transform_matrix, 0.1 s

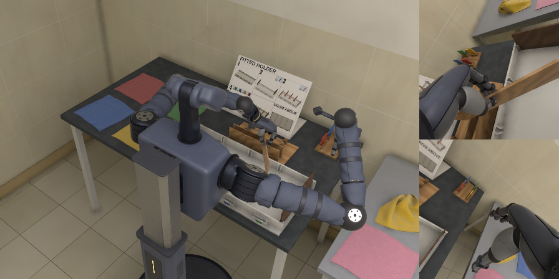R 485 -370 318, 0 0 -100, 100 0 0, 96, tips 15 -12 123, 21 106 124, 4 106 125, -13 107 122, -28 104 102. L 499 -65 150, 0 -2 -100, -65 76 -1, 0, tips 15 -37 124, 25 -52 125, 7 -53 125, -10 -43 56, -22 -42 51. Base. Camera -742 -638 1336, 62 43 -66, 59 -81 2
right matrix: -0.001 1.000 -0.001 0.485 1.000 0.001 0.000 -0.370 0.000 -0.001 -1.000 0.318; gripper: 0.096; thumb: 0.015 -0.012 0.123; index: 0.021 0.106 0.124; middle: 0.004 0.106 0.125; ring: -0.013 0.107 0.122; little: -0.028 0.104 0.102
left matrix: -0.762 -0.647 0.000 0.499 -0.647 0.762 -0.018 -0.065 0.011 -0.014 -1.000 0.150; gripper: 0.000; thumb: 0.015 -0.037 0.124; index: 0.025 -0.052 0.125; middle: 0.007 -0.053 0.125; ring: -0.010 -0.043 0.056; little: -0.022 -0.042 0.051
base: 0.000 0.000 0.000

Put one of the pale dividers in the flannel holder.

right matrix: -0.001 1.000 0.000 0.485 1.000 0.001 0.000 -0.370 0.000 0.000 -1.000 0.319
left matrix: -0.841 -0.542 0.003 0.477 -0.542 0.840 -0.023 -0.080 0.010 -0.021 -1.000 0.151; thumb: 0.019 -0.061 0.114; index: 0.020 -0.038 0.120; middle: 0.005 -0.043 0.119; ring: -0.011 -0.043 0.056; little: -0.021 -0.042 0.052
